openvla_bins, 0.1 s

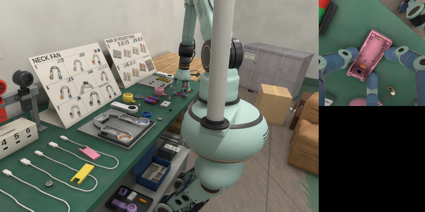R 122 -73 1316, -8 90 44, -33 39 -86, 43, tips 0 -30 147, 24 15 147, -25 15 147. Base. Camera 1315, 8 -90 -44

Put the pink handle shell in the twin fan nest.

128 128 128 128 128 128 51 128 130 127 126 127 127 131 126 127 128 128 128
